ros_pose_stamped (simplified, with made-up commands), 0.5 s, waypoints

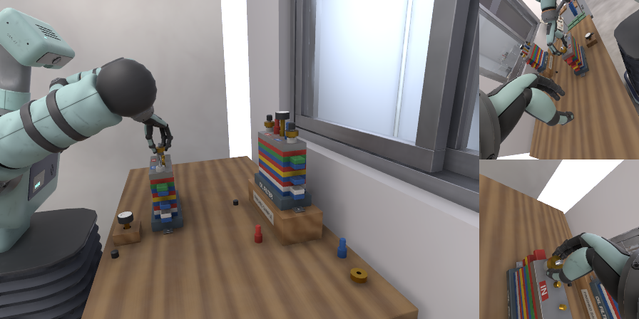R 420 70 979, 0 0 -100, 75 67 0, 22, tips 12 21 104, 20 56 105, 5 56 105. L 371 339 1042, 0 0 -100, -50 87 0, 34, tips 13 -16 104, 20 -62 105, 5 -63 105. Base. Camera 450 -800 1180, 23 93 -28, 97 -25 -5
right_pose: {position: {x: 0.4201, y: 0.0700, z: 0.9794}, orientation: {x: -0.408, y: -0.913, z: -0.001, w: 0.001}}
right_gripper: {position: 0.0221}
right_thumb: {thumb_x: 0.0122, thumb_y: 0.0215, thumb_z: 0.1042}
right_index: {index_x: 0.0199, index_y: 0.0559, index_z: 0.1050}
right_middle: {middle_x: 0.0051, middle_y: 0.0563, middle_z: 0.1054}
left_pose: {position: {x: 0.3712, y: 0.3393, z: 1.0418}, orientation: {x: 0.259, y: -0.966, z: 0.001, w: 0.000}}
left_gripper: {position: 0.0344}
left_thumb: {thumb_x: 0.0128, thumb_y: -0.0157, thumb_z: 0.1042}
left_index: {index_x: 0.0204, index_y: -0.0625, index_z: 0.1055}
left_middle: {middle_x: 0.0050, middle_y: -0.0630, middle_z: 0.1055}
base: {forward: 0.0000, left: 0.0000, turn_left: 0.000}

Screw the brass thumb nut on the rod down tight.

right_pose: {position: {x: 0.4210, y: 0.0706, z: 0.9796}, orientation: {x: -0.815, y: -0.579, z: -0.001, w: 0.001}}
right_gripper: {position: 0.0071}
right_thumb: {thumb_x: 0.0153, thumb_y: 0.0407, thumb_z: 0.0983}
right_index: {index_x: 0.0189, index_y: 0.0481, index_z: 0.1031}
right_middle: {middle_x: 0.0048, middle_y: 0.0458, middle_z: 0.1019}
left_pose: {position: {x: 0.3714, y: 0.3395, z: 1.0414}, orientation: {x: 0.259, y: -0.966, z: 0.001, w: 0.001}}
left_gripper: {position: 0.0345}
left_thumb: {thumb_x: 0.0130, thumb_y: -0.0158, thumb_z: 0.1042}
left_middle: {middle_x: 0.0049, middle_y: -0.0631, middle_z: 0.1054}
base: {forward: -0.0002, left: 0.0000, turn_left: 0.000}
